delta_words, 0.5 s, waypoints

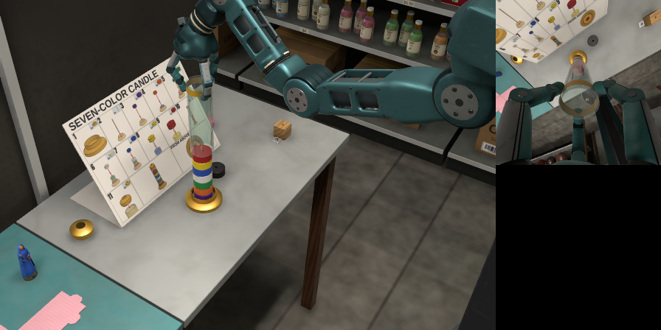R -104 755 1177, 0 100 0, 99 0 -11, 52, tips 0 -33 151, 30 17 152, -30 17 152. Base. Camera 1114, 1 64 77, 100 -1 0

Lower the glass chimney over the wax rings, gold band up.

R down 99 near 1 tipaway 0 close 15t500520493i470487487m530488487 B500500500
